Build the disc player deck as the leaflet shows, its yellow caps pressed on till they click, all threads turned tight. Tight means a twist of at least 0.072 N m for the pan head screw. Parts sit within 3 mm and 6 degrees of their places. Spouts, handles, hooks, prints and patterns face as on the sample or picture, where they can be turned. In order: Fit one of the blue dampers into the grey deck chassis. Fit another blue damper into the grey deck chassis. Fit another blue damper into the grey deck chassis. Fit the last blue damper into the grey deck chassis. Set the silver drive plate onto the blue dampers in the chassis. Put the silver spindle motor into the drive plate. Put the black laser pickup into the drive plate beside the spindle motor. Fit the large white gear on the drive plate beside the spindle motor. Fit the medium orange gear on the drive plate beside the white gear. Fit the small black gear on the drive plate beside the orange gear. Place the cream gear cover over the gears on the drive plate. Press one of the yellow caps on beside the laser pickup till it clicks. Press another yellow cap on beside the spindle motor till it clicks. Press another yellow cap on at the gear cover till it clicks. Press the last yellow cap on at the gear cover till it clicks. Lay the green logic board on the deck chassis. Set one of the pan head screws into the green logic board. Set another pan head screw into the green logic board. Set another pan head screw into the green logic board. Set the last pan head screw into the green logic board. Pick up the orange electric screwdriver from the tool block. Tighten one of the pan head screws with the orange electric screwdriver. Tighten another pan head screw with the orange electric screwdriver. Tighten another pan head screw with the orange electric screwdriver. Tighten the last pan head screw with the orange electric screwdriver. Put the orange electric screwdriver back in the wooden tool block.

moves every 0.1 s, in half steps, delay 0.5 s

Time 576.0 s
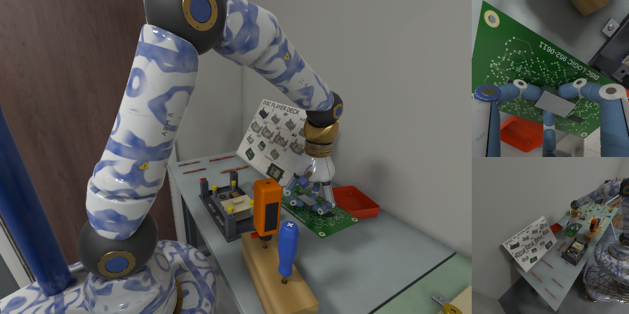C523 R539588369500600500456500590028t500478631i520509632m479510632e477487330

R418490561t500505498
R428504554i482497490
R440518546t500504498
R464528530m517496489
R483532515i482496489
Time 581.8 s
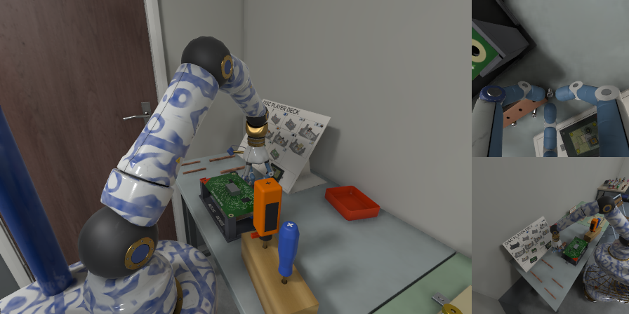C523 R515607427500600500568500574018t500483632i515508632m485508632e483504364

Rt500504501i495497500m504498501
Rt500505500i495497500m504498501
Rt500505500i495497500m504498501
Rt500503500i495497500m499501501
Rt500501498i497498497m502499499
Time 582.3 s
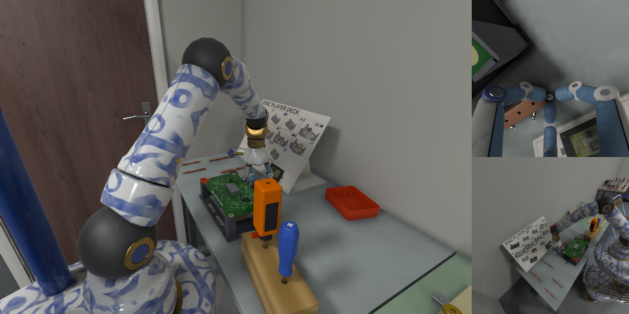C523 R515607427500600500568500574012t500487632i513507633m487507632e483504364

Rt500503496i495497494m505498496
Rt500503497i496497495
Rm505498497
Ri495498497
hold
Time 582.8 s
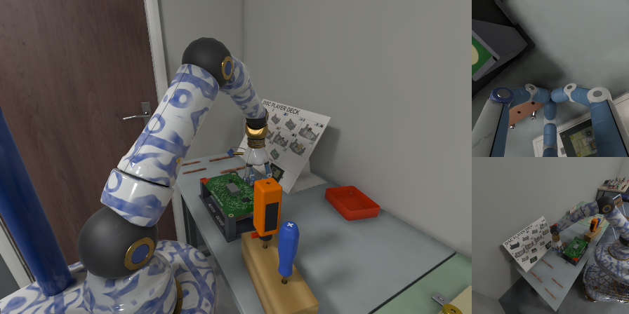C523 R515607427500600500568500574003t500491634i508505634m490505633e483504364

Rt500502499
hold
R500500500
R500486500
R498468499
R491442496500506500500
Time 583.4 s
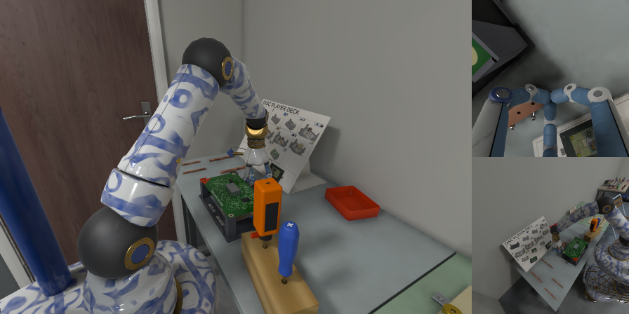C523 R515608427500600500568500574003t500491632i508505633m490505632e483504364

R480422492499516502500
R457422484499532502500
R436434476500548500500
R426456474500554500500
R428476475499552502500
R449496481497538501500
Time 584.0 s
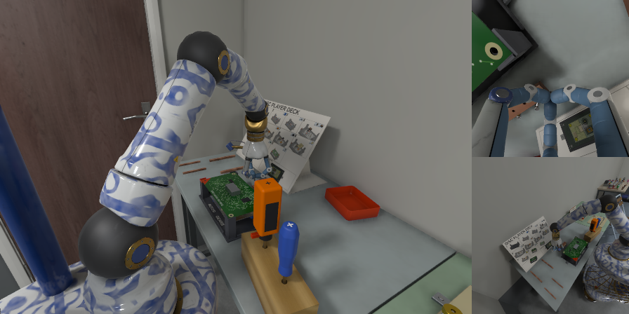C523 R513597427500600500571500570003t500491632i508505632m491505632e480500360

R468506489497524501500
R487508495499512502500
hold
hold
hold
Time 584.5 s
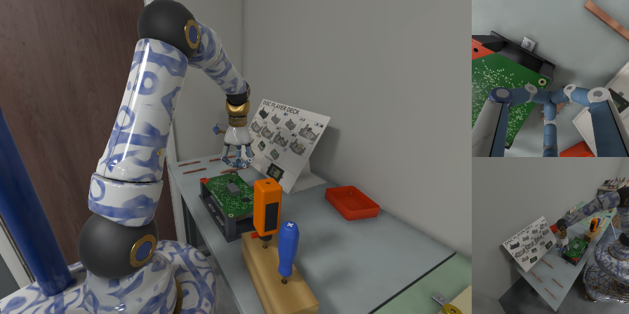C523 R497587421500600500593500535003t500491632i508505632m491505632e468491352

R499508502
R500516504i497498497m505497496
R501516503
R502512501
R501512498
R503512499i497498498m503498498
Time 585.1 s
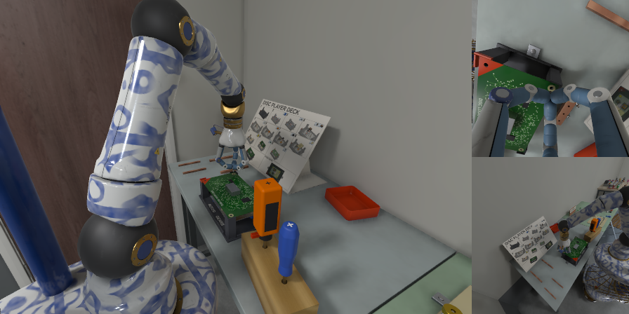C523 R495588420499600500595500530003t500491633i508505632m491505632e467491352

R503512499t500501500i499500500m501500500
Rt500501500i500501500m499501501
Rt500499500i501501501m498501501
Rt500498500i502502501m497502501
Rt500497501i503502501
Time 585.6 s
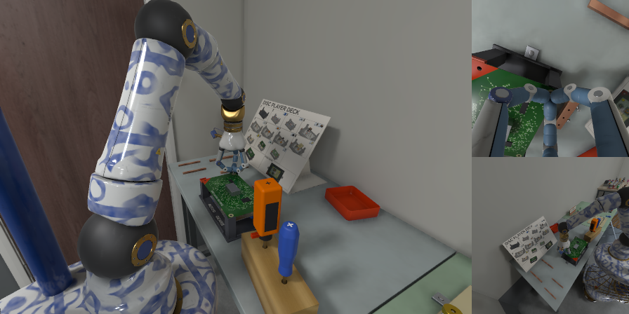C523 R495591420499600500595500531003t500490633i508504632m492504630e468492353

Rt500497501i504503500m497502501
Rt500498500i503502500m499501500
Rt500499500
hold
hold
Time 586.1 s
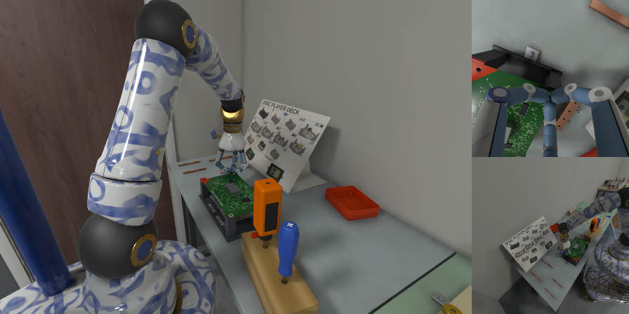C523 R495592420499600500595501531007t500487632i510505632m490505631e468492353

Rt500494500i505503500m494503501
Rt500490500i507504500m492504501
Rt500492499m493504501
Rt500498500
Rt500501500
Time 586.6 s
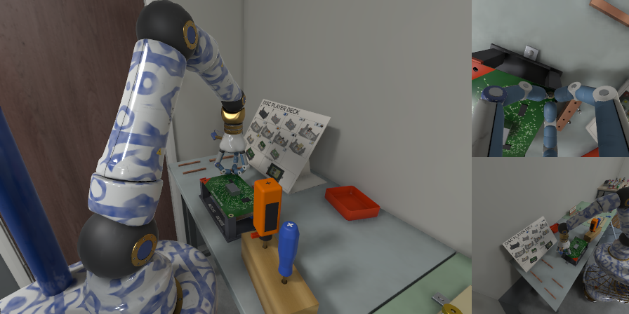C523 R495593420499600500595501531014t500484633i513508632m488507631e468492354

hold
hold
hold
R500500500500484500500
R500500500500468500500
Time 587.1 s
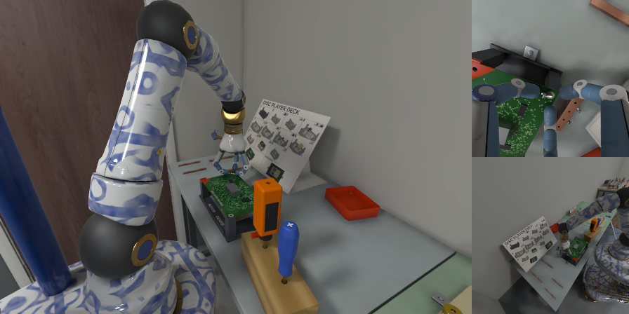C523 R496593420499600500595501531030t500476633i520512632m480511632e468492354

R500500500501450498500
R500500500501438498500
R500500500500434500500
R500500500500432500500
R502500501500432500500
R501500498500434500500
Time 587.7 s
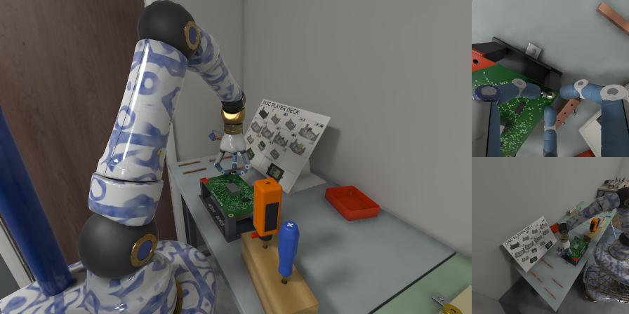C523 R495593420500600500587500549030t500476633i520512632m480511632e469492353

R501500498500446500500
R500500500500460500500t500504500i498499500m502499500
R500500500500478500500t500509500i493496500m507496500
Rt500501500i499499500m501500500
Rt500501499i497498499m503499499
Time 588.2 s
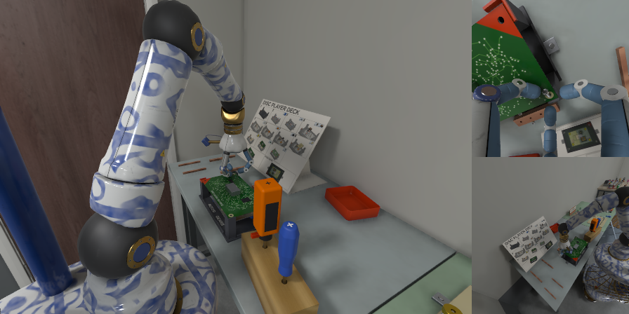C523 R496593420500600500543500590030t500476633i520512632m480511632e472492352

Ri498499498m502499498
Rt500503499i497498498m503498499
hold
hold
Ri497498499
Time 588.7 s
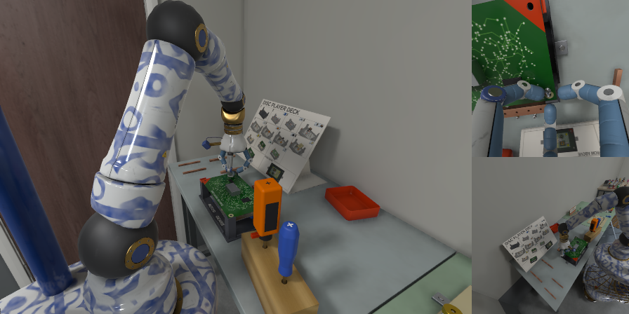C523 R496593420500600500525500597023t500481633i517510633m483510632e473493352

hold
Rt500501500i498499500m501499500
Rt500503501i497499501m503498501
Rt500504501i497498501
Rt500499501i501500501m499500501
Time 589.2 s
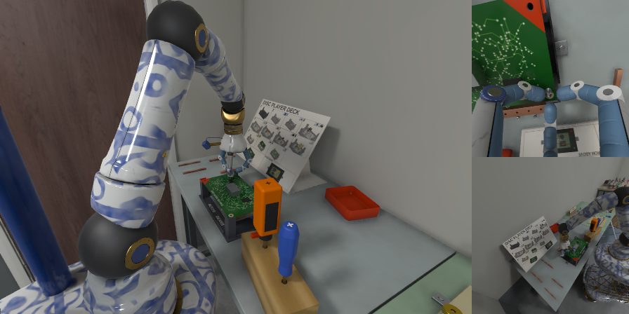C523 R496593420500600500525500597017t500483632i515509631m486508631e473493352

Rt500502499i498498499m502499499
Rt500502500i498499500m501499500
Rt500502499i497499499m503499499
Rt500501499i498499499m502499499
Rt500502499i498499499m502499499
